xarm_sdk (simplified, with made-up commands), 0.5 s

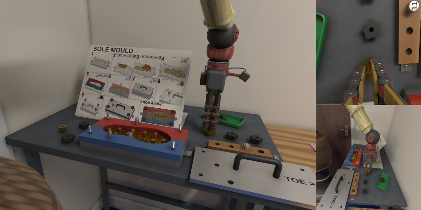R 630 -308 45, 0 0 -100, -100 9 0, 9. Camera 17 -252 320, 92 19 -35, 21 -98 3
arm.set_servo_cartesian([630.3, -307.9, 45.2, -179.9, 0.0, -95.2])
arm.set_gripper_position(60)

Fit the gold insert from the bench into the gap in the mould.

arm.set_servo_cartesian([560.1, -263.7, 104.5, -179.9, 0.3, -142.9])
arm.set_gripper_position(0)
